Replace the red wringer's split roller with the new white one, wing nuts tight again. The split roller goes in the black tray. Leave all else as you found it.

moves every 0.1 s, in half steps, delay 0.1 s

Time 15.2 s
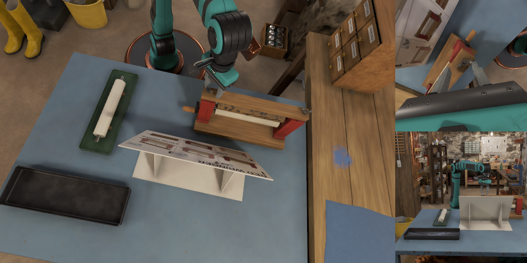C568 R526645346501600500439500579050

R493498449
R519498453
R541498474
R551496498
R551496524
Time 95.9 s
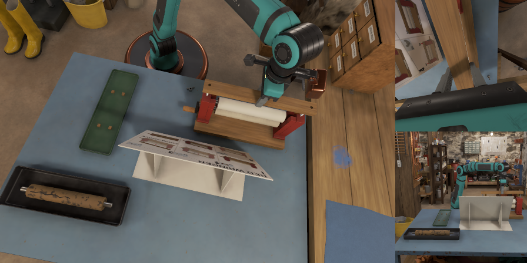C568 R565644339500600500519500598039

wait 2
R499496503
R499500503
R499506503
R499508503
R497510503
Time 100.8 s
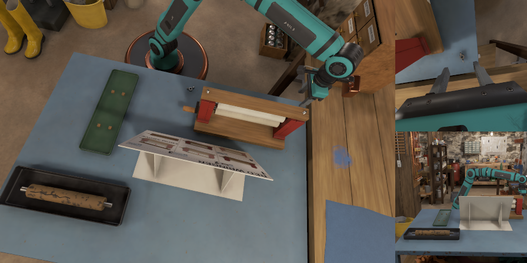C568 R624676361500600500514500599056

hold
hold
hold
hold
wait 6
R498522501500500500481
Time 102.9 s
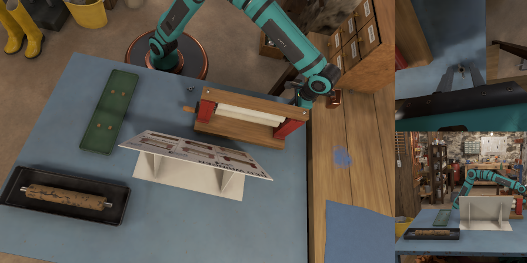C568 R625698361500600500514500599037

hold
hold
hold
hold
R498470501
R497440499
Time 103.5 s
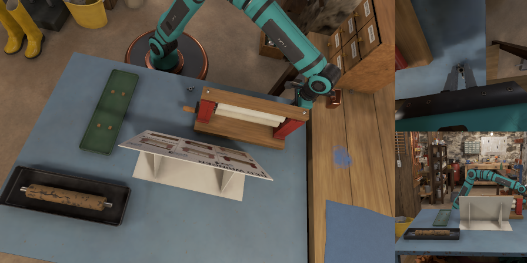C568 R625698361500600500514500599016

R496404495
R491382489
R484370478
R478366468
R472370460
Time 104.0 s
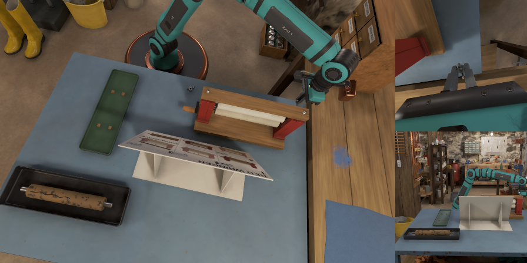C568 R623676358500600500514500599016

R469372452
R464376446
R461380438
R456386432
R453396426
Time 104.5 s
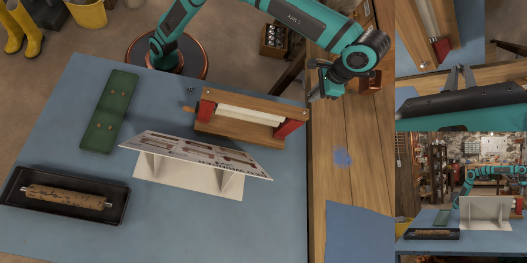C568 R616649346500600500514500599016

R453416426
R457444434
R466484451
R479514472
R492520491
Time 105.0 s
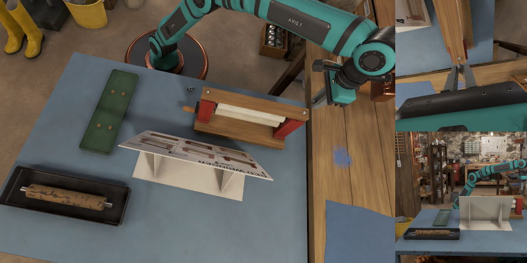C568 R607636332500600500514500599016

hold
hold
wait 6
R497500503
R497504503
R494508502
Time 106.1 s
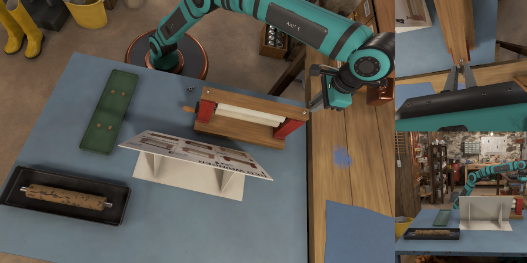C568 R606638331500600500514500599016

R496510502
R497510503
R499510503
R499512503
R499512503
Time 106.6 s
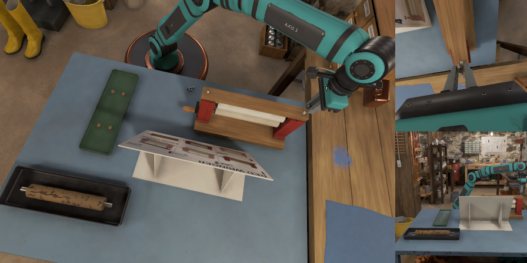C568 R606641331500600500514500599016

R499512503
R499510503
R499510503
R499510503
R497510503
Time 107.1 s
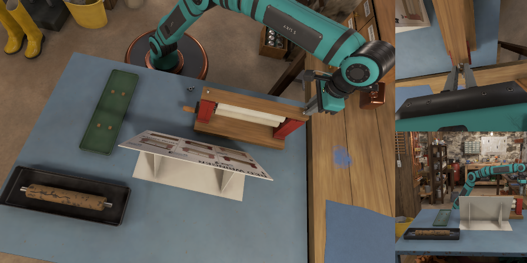C568 R606644331500600500514500599016

R497510503
R497510503
R499508503
R498504501
R498496501
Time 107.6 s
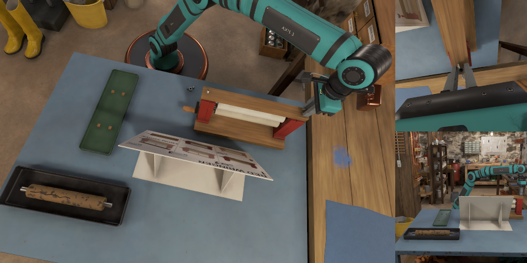C568 R606647331500600500514500599016

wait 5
R498496501500546500500
R498496501500592500500
R498496501498628501500
R498496501498636501500
R498496501498638501500
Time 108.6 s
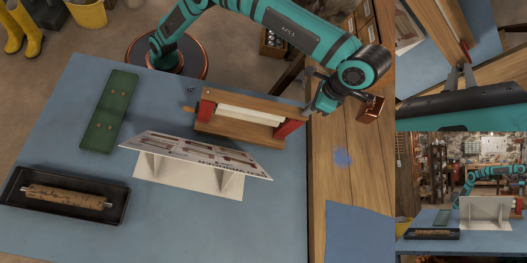C568 R606647332500600501554499584016

R497496499498638501500
R496496500498638501500
R496496500498630501500
R496496500498590501500
R496496500498546501500
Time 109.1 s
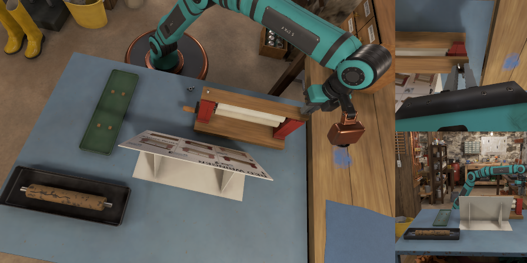C568 R606647332501600501600499496016

hold
hold
hold
R499496503500500500500
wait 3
R499496503
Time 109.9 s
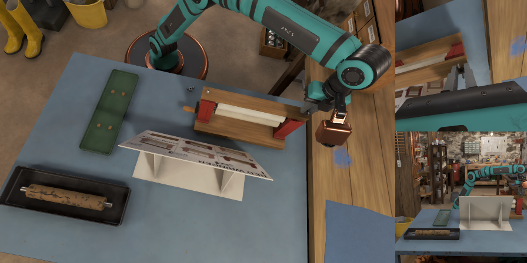C568 R607647332501600501597499476016

hold
hold
hold
R499496503500500500534
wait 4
R496492502
R496484502498500501500
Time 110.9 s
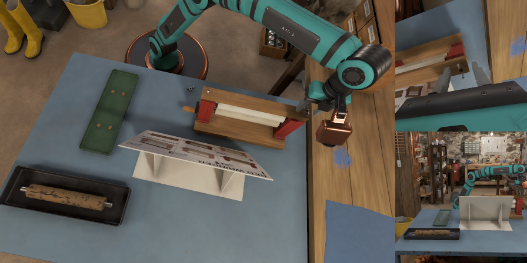C568 R607647332501600501597500477050

R506480508
R521486524
R525492528
R518496523
hold
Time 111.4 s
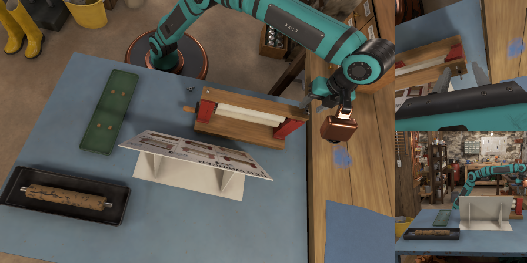C568 R609645334500600500597500477050

R500496504
hold
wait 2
R518498507500492500500
R539498510500482500500
R550498500500476500500
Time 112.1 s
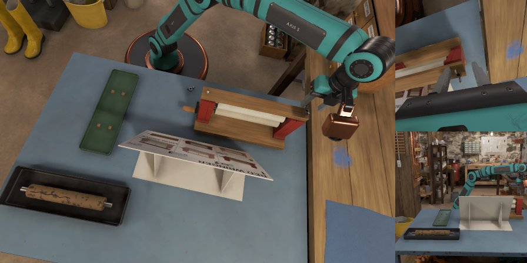C568 R611644335500600500597500477050

R543498484500474500500
R528498469500474500500
R511498460500472500500
R489498459499472498500
R471498462499472498500
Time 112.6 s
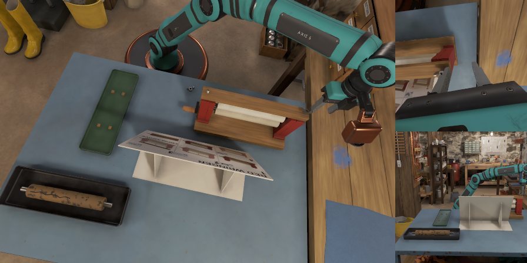C568 R619645331499600500600501497050

R455496480499474498500
R445496499500474500500
R453496527498474501500
R461496547498474501500
R478496560498474501500
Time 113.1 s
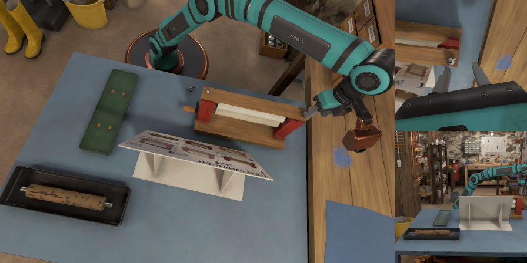C568 R611645328500600500598500517049

R488496564500474500500
R510496559500474500500
R530498546500474500500
R544498522500472500500
R545498498500474500500
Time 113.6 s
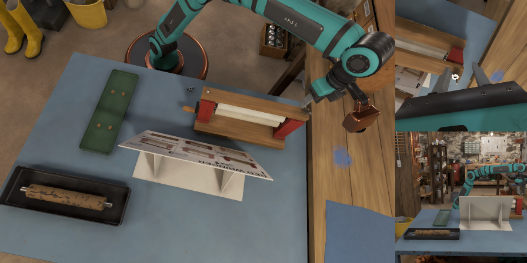C568 R610645339500600500593500537050

R539498479500474500500
R528498469500474500500
R510498461500472500500
R488498457500472500500
R464498467500474500500
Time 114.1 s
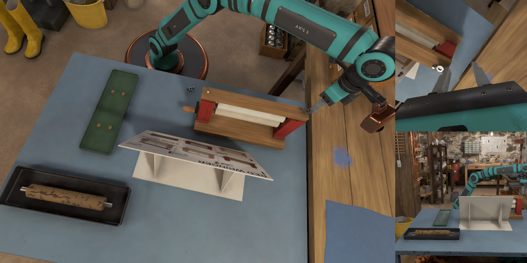C568 R618645335500600500583501555049

R446496482500474500500
R443496505499474498500
R446496527499474498500
R457496547500474500500
R465496556500474500500
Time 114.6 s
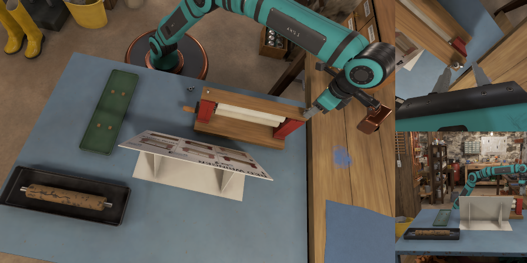C568 R609645332500600500570500571049

R488496557500474500500
R511498552500472500500
R533498536500474500500
R543498514500474500500
R545498494500474500500
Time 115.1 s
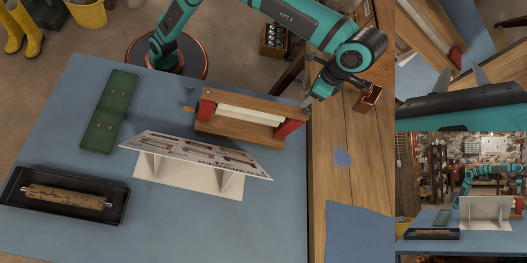C568 R607645343500600500554500584050

R542498482500472500500
R526498469500472500500
R503498457500474500500
R477496456500474500500
R456496464500474500500
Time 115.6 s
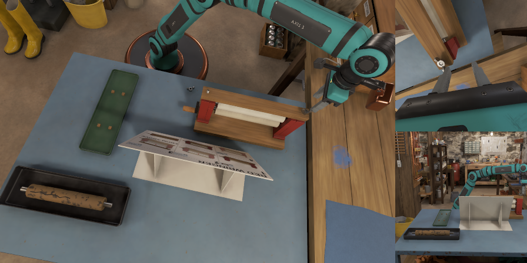C568 R615645338500600500536500593049

R445496484500474500500
R440496502500474500500
R442496522500474500500
R450496536500474500500
R468496548500474500500
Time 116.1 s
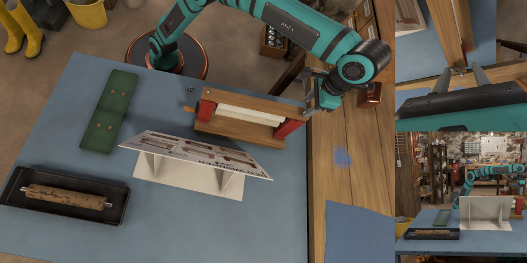C568 R605646335500600500516500599050

R492498553500474500500
R517498545500474500500
R534498529500474500500
R547498513500472500500
R548498499500472500500
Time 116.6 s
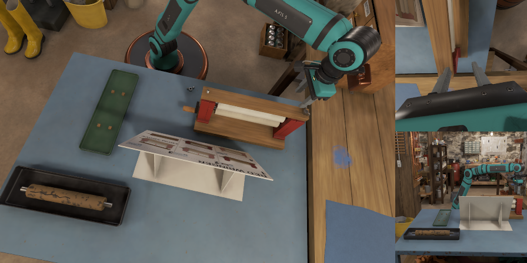C568 R603646343500600500496500600050

R537498480500472500500
R520498461500474500500
R494498450500474500500
R473498453500474500500
R455498461499474498500
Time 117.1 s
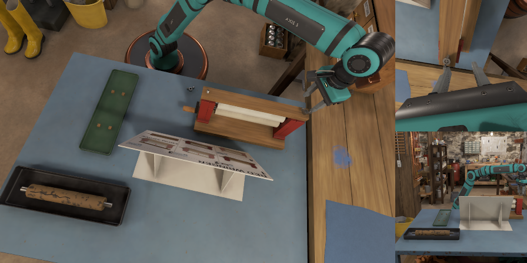C568 R610646338499600500475500597049

R445496473499474498500
R441496495500474500500
R446498510500476500500
R482500510500482500500
R519502498
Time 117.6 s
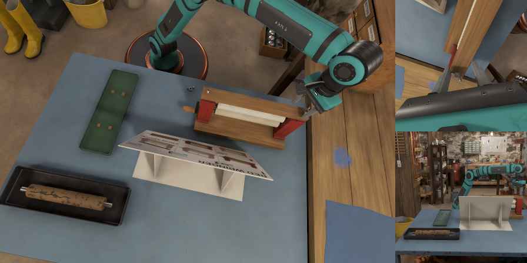C568 R600646333500600500456500590050

R544508486
R546514485
R527508493
hold
hold
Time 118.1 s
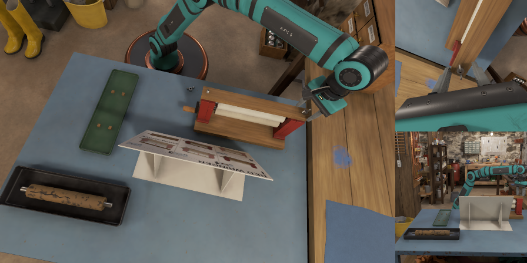C568 R606648331500600500453500588050

hold
hold
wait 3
R499496503498500501460
R499496503498500501460
R499496503500500500460
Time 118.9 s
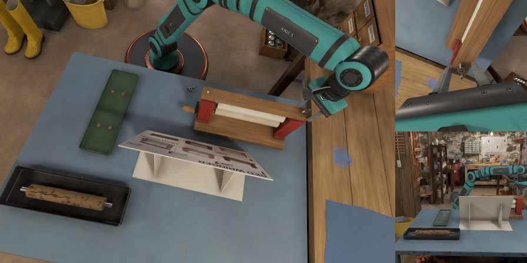C568 R606648331500600500453500588037

R499496503500500500473
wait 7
R497496503
hold
hold
R497496503500530500500
R497496503500558500500
R497496503500580500500
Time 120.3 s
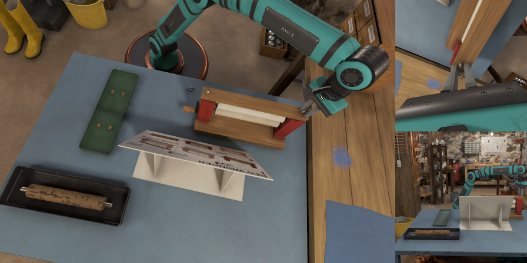C568 R606648331500600500456500590016

R497496503500584500500
R497496503500586500500
R497496503500586500500
R497496503500586500500
R497496503500586500500
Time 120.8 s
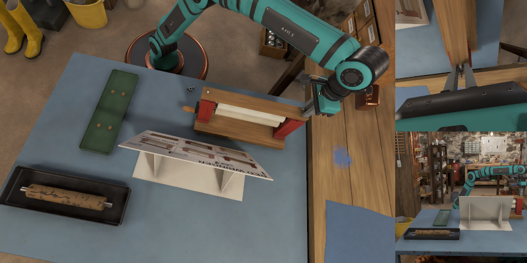C568 R606648331500600500517500599016

R499496503500588500500
R499496503500584500500
R498496501498566501500
R498496501498546501500
R498496501498534501500
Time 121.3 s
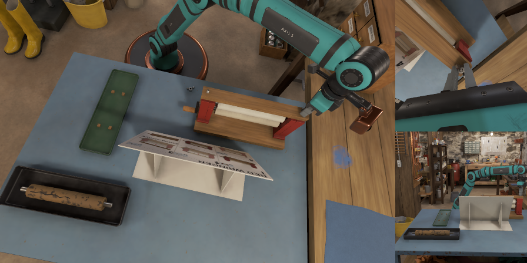C568 R606648332500600501571500570015

R498496501499532498500
R498496501499530498500
R498496501500530500500
R498496501498530501500
R497496503498532501500
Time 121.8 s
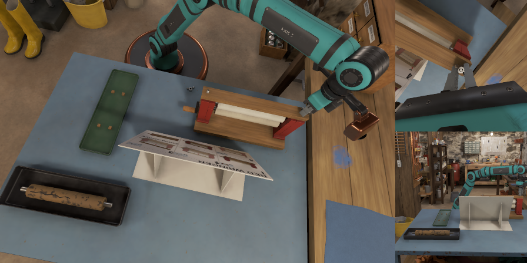C568 R606648331500600501586499552015

R497496503498532501500
R496496502500532500500
R496496502500530500500
R499496503500492500500
hold
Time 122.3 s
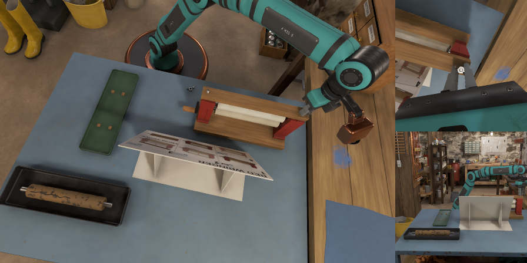C568 R606648331500600500595500532015

hold
hold
hold
R497496503500498500531
hold
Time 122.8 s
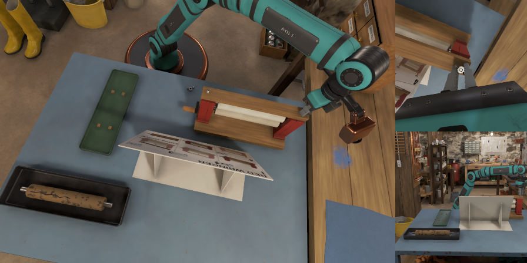C568 R606648331500600500592500539015

hold
hold
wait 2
R499474503
R498450505
R492442517500496500503
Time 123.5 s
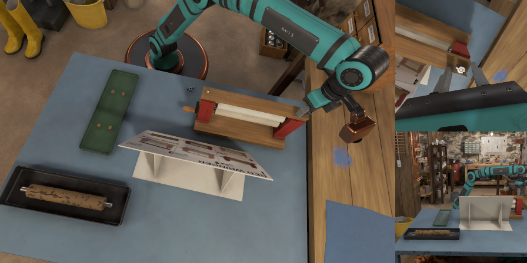C568 R606648331500600500592500540046

R483454531500492500504
R464478559500484500500
R446496582500476500500
R430514597500470500500
R422526598499468498503
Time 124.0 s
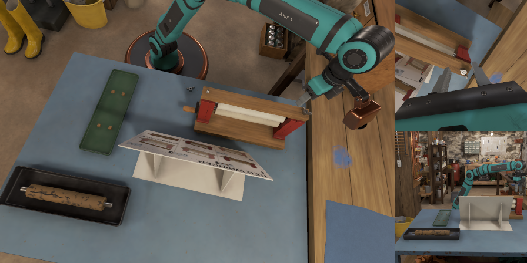C568 R601640340500600500588500547050

R416536594499470498500
R410540590500470500500
R405544584500470500500
R402546577500468500500
R399546569500468500500
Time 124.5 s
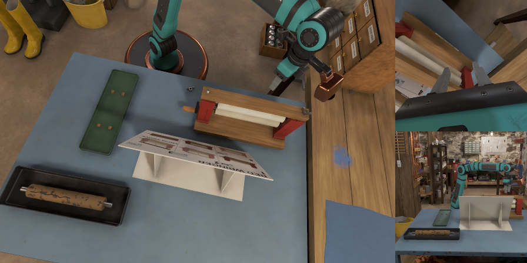C568 R583648360500600500574500567053

R395548564500468500503
R392550559500468500500
R389550552500470500500
R386550544498470501500
R386550538498470501503
